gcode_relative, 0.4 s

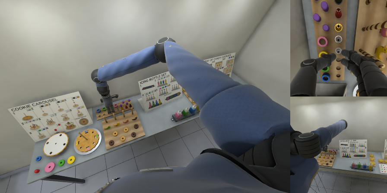R 729 123 64, 0 0 -100, -100 -7 0, 14, tips 0 -19 176, 15 17 178, -15 17 178. Base. Head -15 50. Camera 140 -16 884, 61 -17 -77, -26 -97 0

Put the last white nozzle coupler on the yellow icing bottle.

G91 G1 X-0.5 Y0.3 Z-20.9 A0.0 B0.0 C0.0 S12.4
M100 (thumb) 0.0 1.5 0.0
M100 (index) 0.0 -2.0 0.0
M100 (middle) 0.0 -2.5 0.0
